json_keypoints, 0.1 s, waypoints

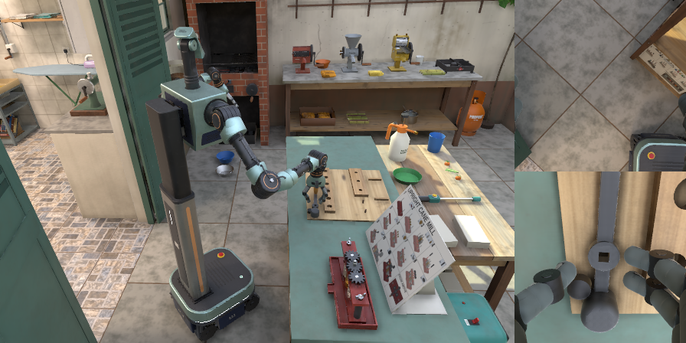R 401 -454 56, 0 0 -100, 77 -64 0, 39, tips 0 -29 146, 12 27 146, -12 27 147. L 542 488 253, 44 0 -90, 0 -100 0, 126, tips 0 75 145, 12 -74 147, -12 -74 147. Base. Camera -625 -1406 1100, 49 69 -53, 80 -60 -4
{"right": {"points": [400.4, -454.1, 176.5, 378.2, -434.9, 56.5, 423.3, -472.4, 56.5], "thumb": [0.0, -28.7, 145.9], "index": [11.5, 27.4, 146.5], "middle": [-11.5, 26.8, 146.6]}, "left": {"points": [489.0, 488.3, 360.9, 541.7, 415.0, 253.2, 541.7, 561.1, 252.9], "thumb": [0.0, 75.1, 145.5], "index": [11.5, -74.1, 146.5], "middle": [-11.5, -74.1, 146.5]}, "base": [0.0, 0.0, 0.000]}

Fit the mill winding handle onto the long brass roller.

{"right": {"points": [400.7, -453.1, 161.5, 380.0, -432.7, 41.3, 421.5, -474.6, 41.6], "thumb": [0.0, -28.6, 145.9], "index": [11.5, 27.7, 146.5], "middle": [-11.5, 27.1, 146.6]}, "left": {"points": [489.3, 488.5, 360.8, 541.9, 415.1, 253.1, 542.0, 561.2, 252.7]}, "base": [-0.1, -0.1, 0.000]}
